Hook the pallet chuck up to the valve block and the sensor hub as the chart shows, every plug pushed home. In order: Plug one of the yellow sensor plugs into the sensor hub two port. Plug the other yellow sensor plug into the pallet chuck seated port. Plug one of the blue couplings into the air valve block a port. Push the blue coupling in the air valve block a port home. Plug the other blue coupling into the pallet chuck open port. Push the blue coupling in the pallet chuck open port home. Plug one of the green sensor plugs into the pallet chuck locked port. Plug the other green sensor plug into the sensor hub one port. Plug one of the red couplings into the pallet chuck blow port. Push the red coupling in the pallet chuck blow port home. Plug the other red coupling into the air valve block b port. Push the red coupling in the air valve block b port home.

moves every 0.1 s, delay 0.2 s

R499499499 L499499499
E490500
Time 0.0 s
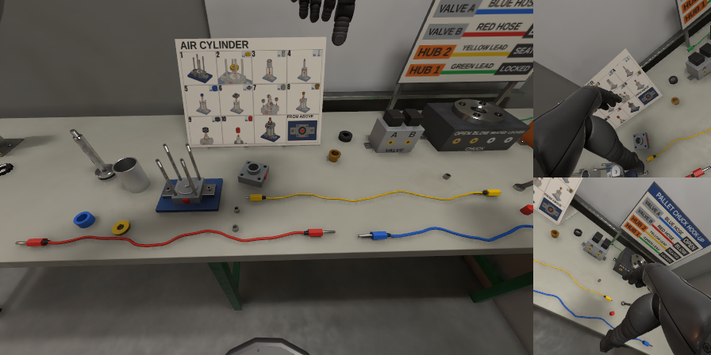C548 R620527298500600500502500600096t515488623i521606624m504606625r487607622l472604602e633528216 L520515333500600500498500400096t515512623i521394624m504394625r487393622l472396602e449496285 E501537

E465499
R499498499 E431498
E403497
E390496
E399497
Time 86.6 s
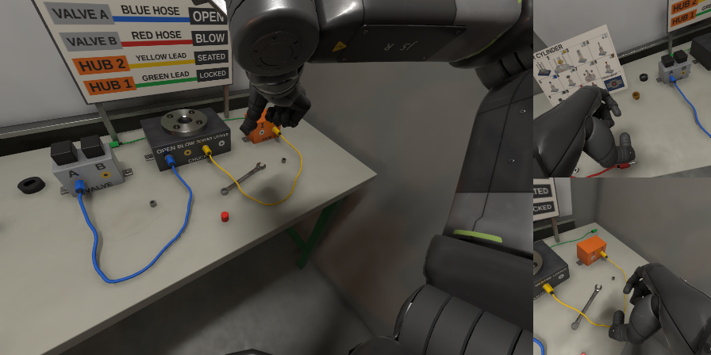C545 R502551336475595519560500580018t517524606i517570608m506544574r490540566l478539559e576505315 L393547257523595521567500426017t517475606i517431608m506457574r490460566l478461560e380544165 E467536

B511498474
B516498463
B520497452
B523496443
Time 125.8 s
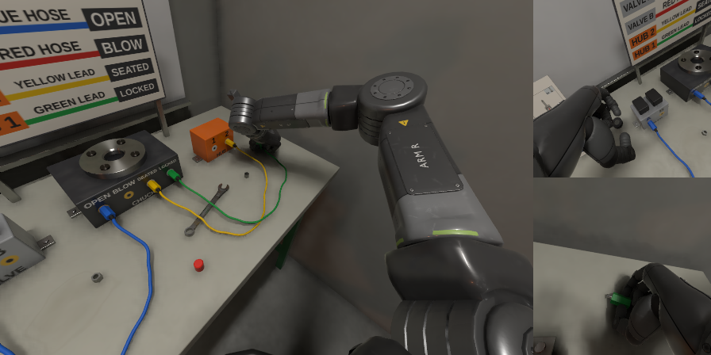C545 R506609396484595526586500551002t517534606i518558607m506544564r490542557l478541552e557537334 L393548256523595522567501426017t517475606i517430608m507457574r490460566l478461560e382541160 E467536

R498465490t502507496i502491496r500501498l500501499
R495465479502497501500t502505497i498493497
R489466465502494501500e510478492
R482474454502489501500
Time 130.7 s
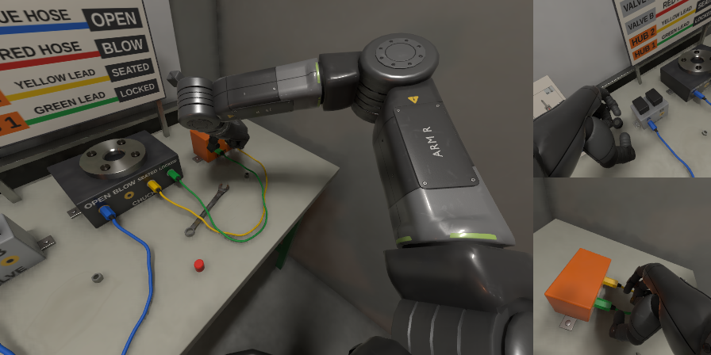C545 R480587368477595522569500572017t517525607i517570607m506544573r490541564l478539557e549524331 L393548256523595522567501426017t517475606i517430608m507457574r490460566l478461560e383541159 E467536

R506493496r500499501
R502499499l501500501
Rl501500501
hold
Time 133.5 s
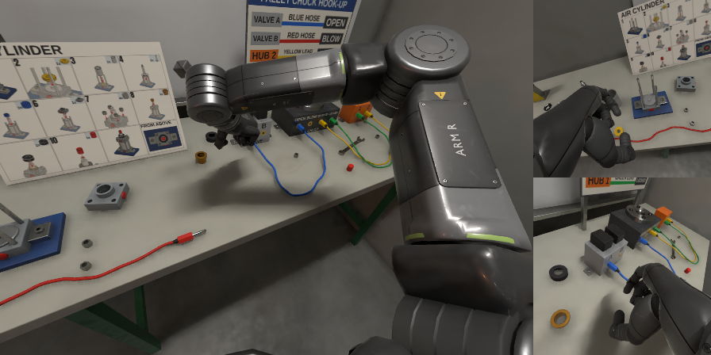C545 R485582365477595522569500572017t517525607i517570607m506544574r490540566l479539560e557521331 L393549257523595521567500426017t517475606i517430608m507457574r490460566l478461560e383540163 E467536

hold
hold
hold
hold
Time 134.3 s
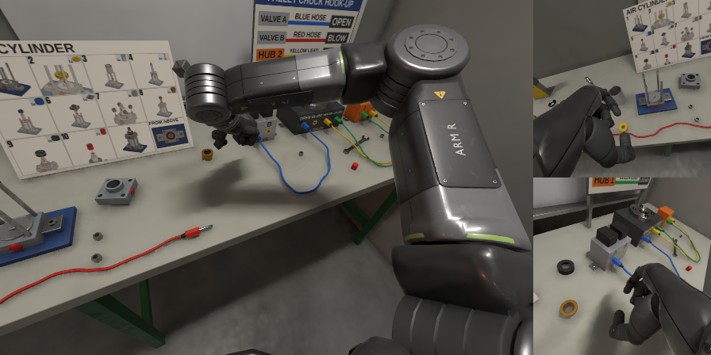C545 R485582364477595522569500572017t517525607i517570607m506544574r490540566l479539560e555521330 L393548256523595521567500426017t517475606i517430608m507457574r490460566l478461560e382541160 E467536

R495503482500516500500
R492504476500521500500
R492504476500522500500
R492503476500522500500e466491493
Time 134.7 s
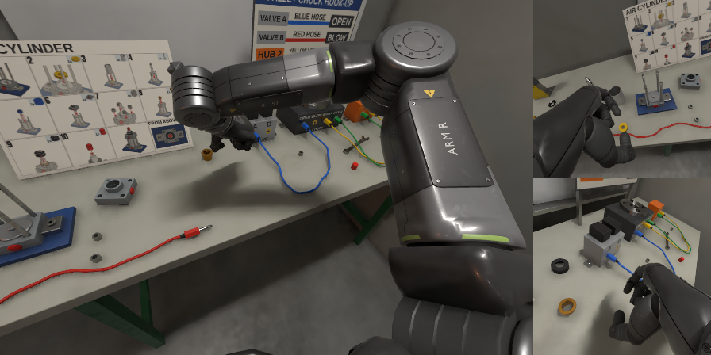C545 R483583360480595525578500563017t517525607i517570607m506544574r490540566l479539560e550521329 L393548256523595521567500426017t517475606i517430608m507457574r490460566l478461560e382541160 E467536

R493504477500522500500e465488490
R493503477500522500500e465486487
R493503477499522500500e469492489
R493504477499522500500e470496490
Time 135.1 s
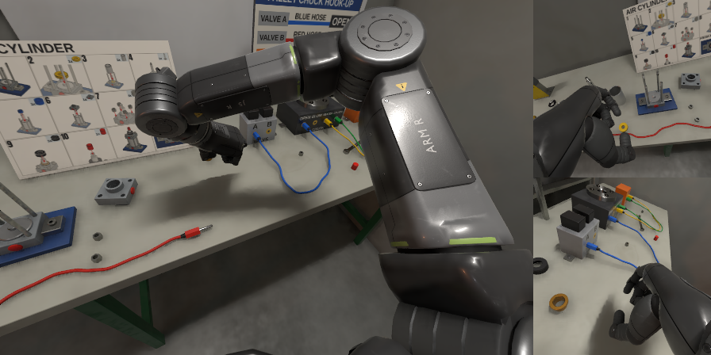C545 R481585352488595530593500537017t517525607i517570607m506544574r490540566l479539560e538518327 L393548256523595521567500426017t517475606i517430608m507457574r490460566l478461560e382541160 E467536

R492504478499522500500e470495488
R492505477499522500500e472498489
R492504477500522500500
R493504477500522500500
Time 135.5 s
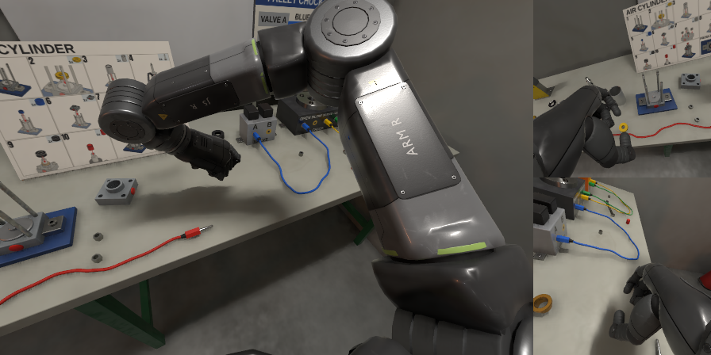C545 R477587343497595531600500509017t517525607i517570607m506544574r490540566l479539560e526516323 L393549256523595521567500426017t517475606i517430608m507457574r490460566l478461560e382541160 E467536

R493504477500521501500
R493503478499521501500
R493504477499522500500
R493504478499522500500
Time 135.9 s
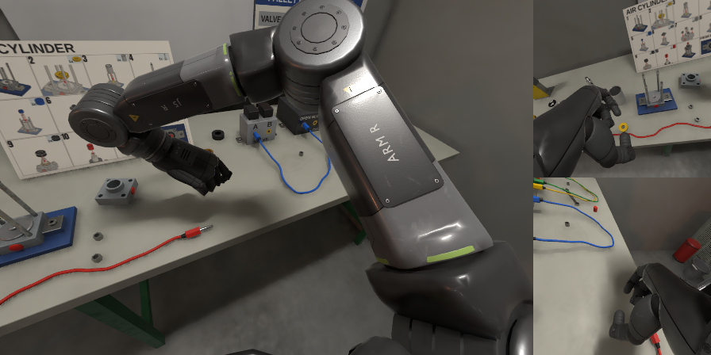C545 R475588334506595531598500480017t517525607i517570607m506544574r490540566l479539560e518518321 L393549256523595521567500426017t517475606i517430608m507457574r490460566l478461560e383541160 E467536

R493504478500522500500
R493504478500522501500
R492504478500521501500
R493504478500521500500
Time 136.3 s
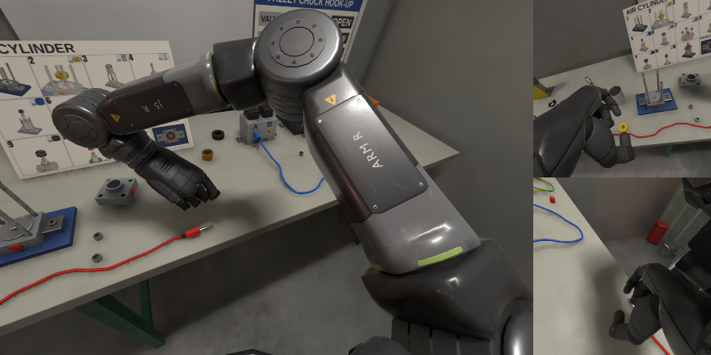C545 R472590326515595528588500452017t517525607i517570607m506544574r490540566l479539560e513521320 L393549256523595521567500426017t517475606i517430608m507457574r490460566l478461560e383540160 E467536

R493504478499521500500
R493504478499522500500
R493504478500522501500
R493504478500522500500
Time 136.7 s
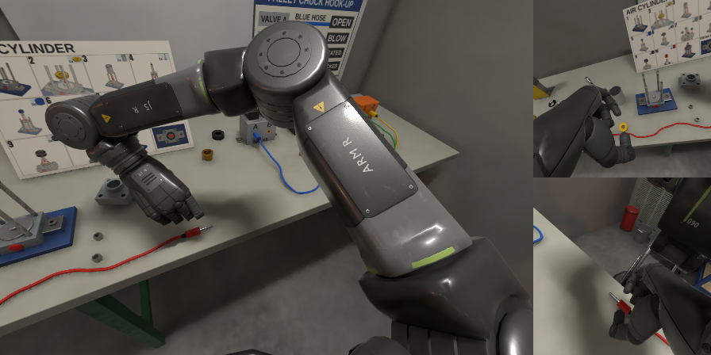C545 R469592317522595522571500429017t517525607i517570607m506544574r490540566l479539560e510524319 L393549256523595521567500426017t517475606i517430608m507457574r490460566l478461560e383540160 E467536

R494503480500520501500
R496502486499514501500
hold
hold
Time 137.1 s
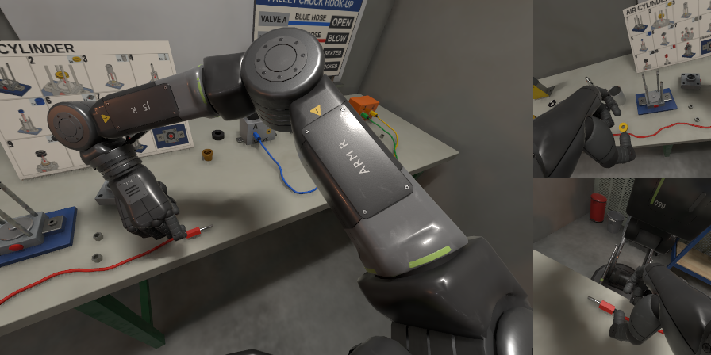C545 R466594309527595515548500413017t517525607i517570607m506544574r490540566l479539560e509525320 L393549256523595521567500426017t517475606i517430608m507457574r490460566l478461560e383540160 E467536

R502499500500500500500
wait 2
R506510504
R511520507
R513526508500501500500
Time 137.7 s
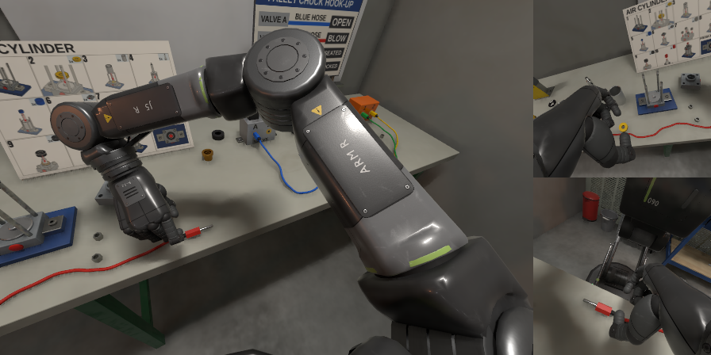C545 R466594308528595514546500411017t517525607i517570607m506544574r490540566l479539560e510526320 L393549256523595521567500426017t517475606i517430608m507457574r490460566l478461560e383540160 E467536

R511523506
R507519503
R504516501
R502514500
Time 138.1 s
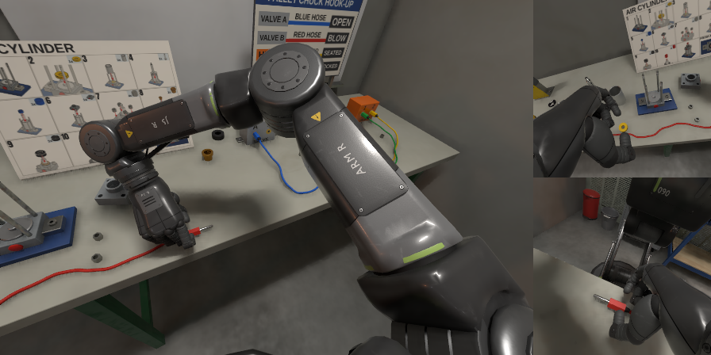C545 R470604310528595514545500411017t517525607i517570607m506544574r490540566l479539560e512530323 L393549256523595521567500426017t517475606i517430608m507457574r490460566l478461560e383540160 E467536

R501513500e500512503
R501508500
hold
Rm500500501
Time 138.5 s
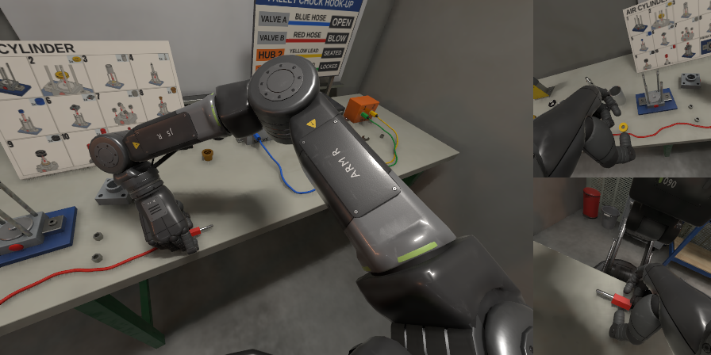C545 R470609311528595514545500411017t517525606i517570607m506544573r490540566l479539560e512533324 L393549256523595521567500426017t517475606i517430608m507457574r490460566l478461560e383541160 E467536

Rt499499501m500500501
Ri500499501
Rt499498501
hold
Rt500504501i500495501
Rt500504501
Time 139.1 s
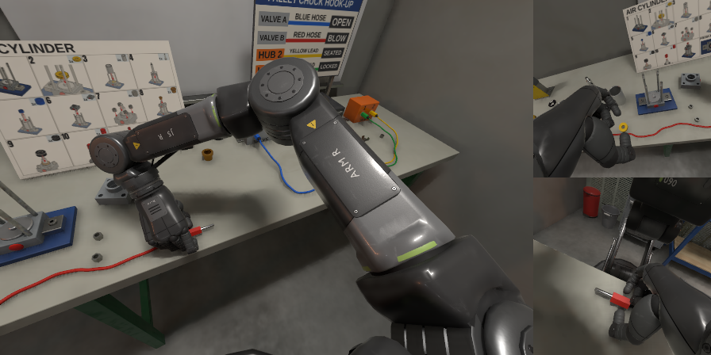C545 R470609311527595514545500411016t517525606i517569607m506543574r490540566l479539560e512534324 L393549256523595521567500426017t517475606i517430608m507457574r490460566l478461560e383540160 E467536

Ri500495501
Rt500503500i501495500
Ri501495500
Rt500503500i501495500
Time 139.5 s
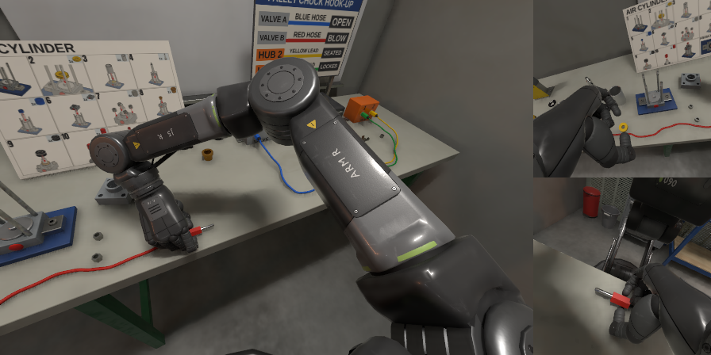C545 R470609311527595514545500411011t518528606i518565608m506543574r490540566l479539560e512534324 L393549256523595521567500426017t517475606i517430608m507457574r490460566l478461560e383540160 E467536

Rt500503501i500496501
Rt500501500i500498499
Rt500507497i501493496m500500497r500500498l500500498
Rt501513494i502488493r500500497
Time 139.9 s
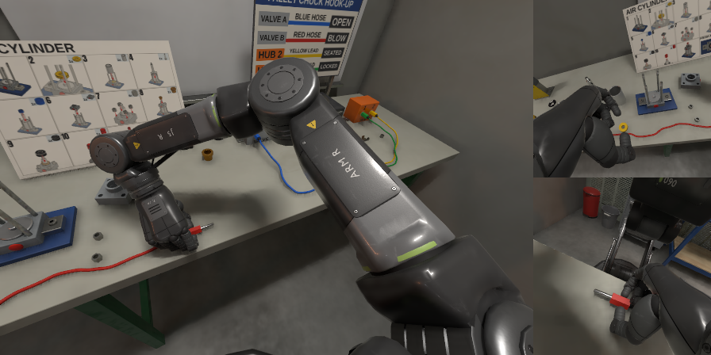C545 R470609311528595514545500411007t518530606i519560608m506543574r490540566l479539560e512534324 L393548256523595521567500426017t517475606i517430608m507457574r490460566l478461560e383540160 E467536

Rt501514494i503487493m500500497l501500497
Rt501514494i503486493m500500497r500500497
Rt501514494i500486493m500500497r500500497l501500498
Rt501514493m500500497l500500498
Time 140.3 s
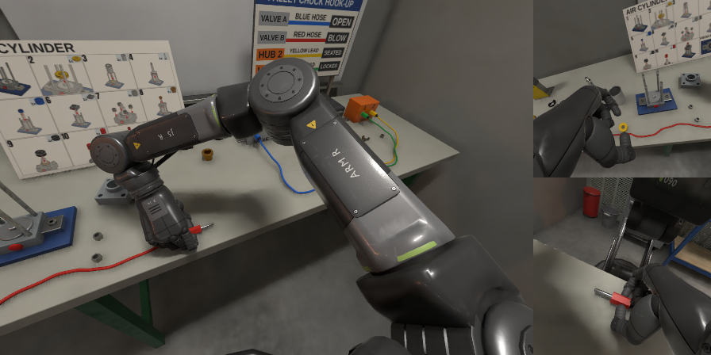C545 R470609311528595514545500411003t518533605i521558606m506544571r491540563l479539557e512534324 L393548256523595521567500426017t517475606i517430608m507457574r490460566l478461560e383540160 E467536

Rt502514493m500500497r500500497l500500498
R502500499
R502490499m500500497r499500497l500501498
R503478500
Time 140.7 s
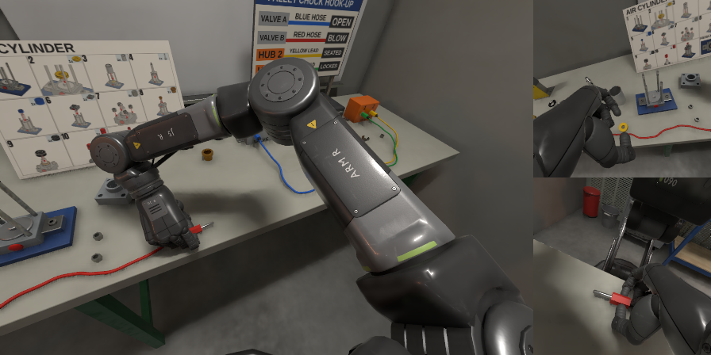C545 R470609311527595514545500411002t518534605i520558607m506544567r491540560l479540555e512534324 L393548256523595521567500426017t517475606i517430608m507457574r490460566l478461560e383540160 E467536

R503471505500497500500t502512493i501487493m500500497r500501498l500501498
R505474511501493499500t501508495i500491496m500501498l500501498
R507482519502487498500t501505497i500493498r500501499
R508488525503482497500m500501499r499501499l500501499
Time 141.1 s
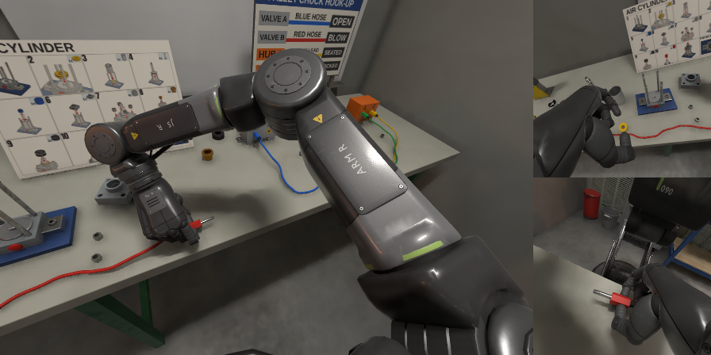C545 R470603311527595514546500411003t518533606i519558607m506544564r490540557l479541552e513531324 L393548256523595521567500426017t517475606i517430608m507457574r490460566l478461560e383540160 E467536

R510493528503479496500r499502499
R510494529503479496500t500507496i501492496
R510494529504479496500t500506496i501493496
R510494527503481497500r500501500
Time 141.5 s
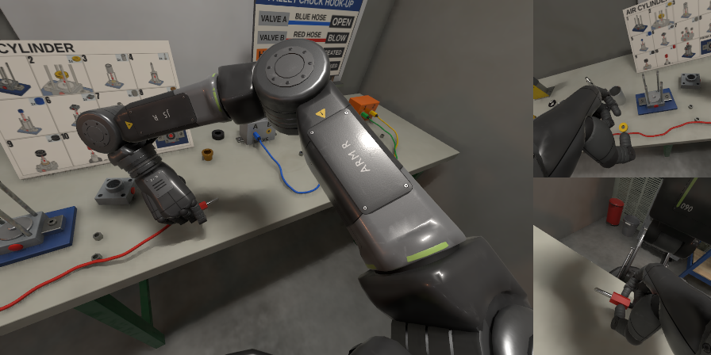C545 R473598320527594522564500423004t519533607i518559608m506545563r490542556l478542551e513528323 L393548256523595521567500426017t517475606i517430608m507457574r490460566l478461560e383540160 E467536

R507496517502487497500t501508495i502491496
R504498508t500507496i501492497
Rt500506496i501493497
hold
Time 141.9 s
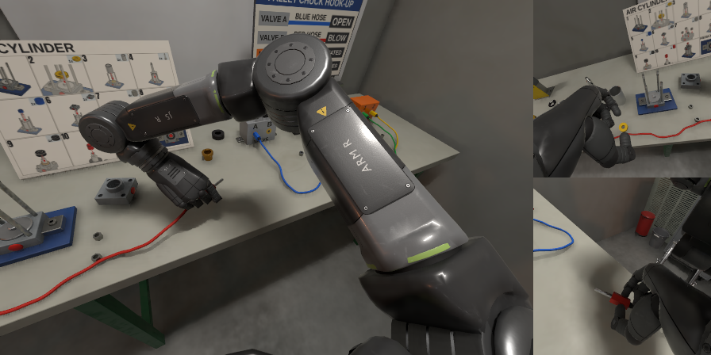C545 R476596331524592532580500440004t518533606i518559607m506545562r490543556l478542551e513527322 L393548256523595521567500426017t517475606i517430608m507457574r490460566l478461560e383540160 E467536

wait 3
R502500500501500501500
R502501500
hold
hold
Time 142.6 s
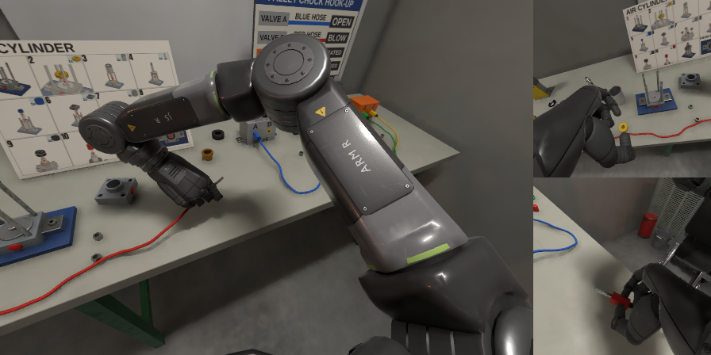C545 R476596331524591533581499441004t518533606i518559608m506545562r490543556l478542551e513527322 L393548256523595521567500426017t517475606i517430608m507457574r490460566l478461560e383540160 E467536

R501499499
hold
B501496496
B502485486
B503469471
